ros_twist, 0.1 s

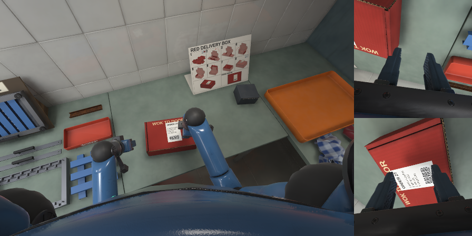R 431 -73 158, 24 8 -97, -97 10 -23, 60. L 376 203 158, 43 -12 -89, -8 98 -17, 40. Base. Head -5 61. Camera 95 -4 888, 49 -4 -87, -8 -100 0

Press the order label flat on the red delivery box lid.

right_twist: {linear: {x: -0.066, y: -0.263, z: 0.064}, angular: {x: 0.50, y: -0.26, z: -0.71}}
right_gripper: {position: 0.060}
left_twist: {linear: {x: 0.000, y: 0.000, z: 0.000}, angular: {x: 0.00, y: 0.00, z: 0.00}}
left_gripper: {position: 0.040}
cmd_vel: {linear: {x: 0.000, y: 0.000}, angular: {z: 0.00}}
head: {pan: 0.00, tilt: 0.00}
